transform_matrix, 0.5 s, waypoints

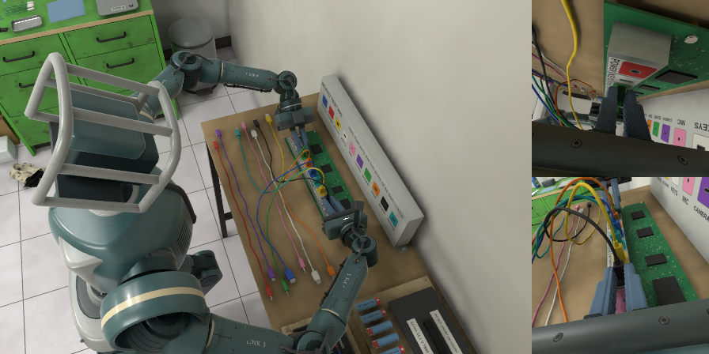R 535 41 45, 0 94 -35, 100 0 1, 12. L 534 238 44, 0 -82 -57, 100 0 0, 10. Base. Camera 155 -513 1112, 19 53 -82, 94 -33 0
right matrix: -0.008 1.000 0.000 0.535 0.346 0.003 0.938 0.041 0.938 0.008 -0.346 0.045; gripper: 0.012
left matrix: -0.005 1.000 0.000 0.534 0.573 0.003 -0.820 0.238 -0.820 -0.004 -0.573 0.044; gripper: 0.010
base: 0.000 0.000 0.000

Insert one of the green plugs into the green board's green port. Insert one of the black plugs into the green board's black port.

right matrix: -0.012 1.000 0.002 0.534 0.338 0.002 0.941 0.041 0.941 0.012 -0.338 0.045; gripper: 0.022
left matrix: 0.001 1.000 -0.007 0.534 0.571 -0.006 -0.821 0.238 -0.821 -0.004 -0.571 0.046; gripper: 0.025
